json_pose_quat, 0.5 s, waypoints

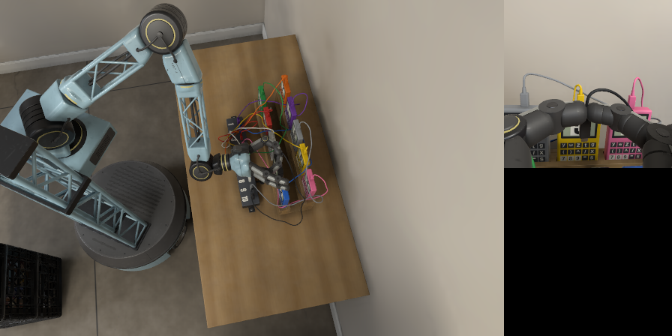R 297 -717 266, 48 -87 13, -88 -48 1, 0, tips 0 -13 158, 30 108 169, 0 7 160, -30 109 169. Base. Camera -185 -818 1420, 32 14 -94, 39 -92 0
{"arm": {"position": [0.297, -0.717, 0.266], "rotation": [0.385, 0.569, -0.333, 0.646], "gripper": 0.000, "thumb": [0.000, -0.013, 0.158], "index": [0.030, 0.108, 0.169], "middle": [0.000, 0.007, 0.160], "ring": [-0.030, 0.109, 0.169]}, "base": [0.000, 0.000, 0.000]}

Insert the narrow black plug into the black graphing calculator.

{"arm": {"position": [0.297, -0.718, 0.258], "rotation": [0.389, 0.567, -0.337, 0.643], "thumb": [0.000, -0.008, 0.155], "index": [0.030, 0.112, 0.167], "middle": [0.000, -0.001, 0.155], "ring": [-0.030, 0.113, 0.166]}}
